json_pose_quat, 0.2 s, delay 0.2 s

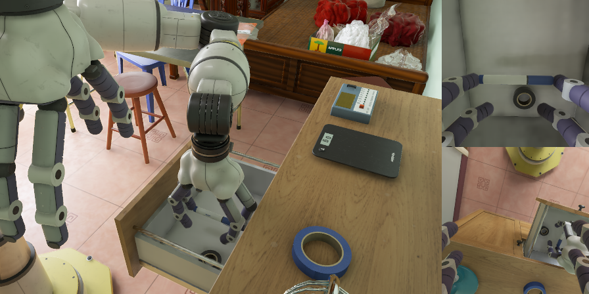R 571 0 1054, 0 0 -100, -37 93 0, 202, tips 30 -117 235, 29 116 235, -29 116 235, -29 -116 235. L 627 283 683, -1 1 -100, 100 7 -1, 130, tips 29 79 234, 29 -76 234, -29 -54 233, -29 55 234. Camera 956 -234 1403, -40 68 -61, 86 51 1
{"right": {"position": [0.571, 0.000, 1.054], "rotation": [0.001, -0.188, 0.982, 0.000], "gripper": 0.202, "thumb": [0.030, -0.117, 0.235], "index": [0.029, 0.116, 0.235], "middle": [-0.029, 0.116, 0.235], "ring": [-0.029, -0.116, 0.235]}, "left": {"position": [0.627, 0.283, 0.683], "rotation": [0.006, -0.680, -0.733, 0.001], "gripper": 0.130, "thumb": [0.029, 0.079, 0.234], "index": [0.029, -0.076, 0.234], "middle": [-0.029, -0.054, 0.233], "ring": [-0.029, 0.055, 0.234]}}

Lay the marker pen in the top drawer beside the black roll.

{"right": {"position": [0.571, -0.001, 1.054], "rotation": [0.000, -0.187, 0.982, 0.000]}, "left": {"position": [0.649, 0.282, 0.620], "rotation": [0.001, -0.680, -0.733, -0.001], "gripper": 0.115, "thumb": [0.029, 0.070, 0.234], "index": [0.029, -0.060, 0.234], "middle": [-0.029, -0.055, 0.233], "ring": [-0.029, 0.057, 0.234]}}
